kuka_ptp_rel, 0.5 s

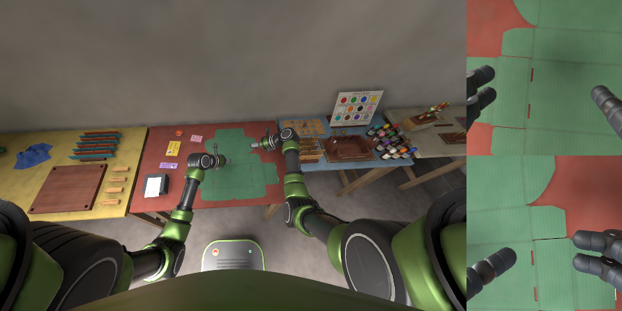R joints 6 18 75 50 -81 72, 652 -175 163, 37 12 -92, 5 -99 -11, 48, tips 0 -33 130, 12 32 130, -12 32 130. L joints -14 -1 101 31 -66 90, 560 74 183, 50 8 -86, 4 -100 -7, 92, tips 0 55 145, 12 -54 146, -12 -54 146. Torso joints 770. Base. Camera 103 -7 981, 52 -1 -85, -2 -100 0

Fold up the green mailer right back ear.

R: PTP_REL {A1 -0.07, A2 -0.17, A3 0.35, A4 -0.05, A5 -0.03, A6 0.14}
R: GRIP(47.7)
L: PTP_REL {A1 0.07, A2 -0.16, A3 0.22, A4 0.06, A5 -0.04, A6 -0.06}
SET_base({forward 11.3, left -38.0, turn_left 1.84})
